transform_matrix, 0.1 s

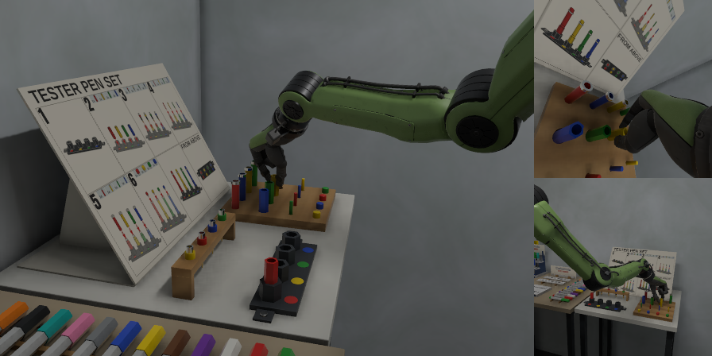R 561 -513 902, -11 -32 -94, 90 -44 4, 4, tips 15 33 124, 15 61 125, 7 44 73, -10 41 65. Camera 269 366 1208, 31 -90 -31, -94 -34 3
matrix: 0.429 0.896 -0.112 0.561 0.840 -0.442 -0.315 -0.513 -0.332 0.041 -0.942 0.902; gripper: 0.004; thumb: 0.015 0.033 0.124; index: 0.015 0.061 0.125; middle: 0.007 0.044 0.073; ring: -0.010 0.041 0.065

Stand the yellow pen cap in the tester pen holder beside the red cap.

matrix: 0.562 0.820 -0.105 0.561 0.790 -0.570 -0.227 -0.513 -0.246 0.044 -0.968 0.903; gripper: 0.000; thumb: 0.015 0.037 0.124; index: 0.016 0.057 0.125; middle: 0.007 0.043 0.071; ring: -0.010 0.041 0.063
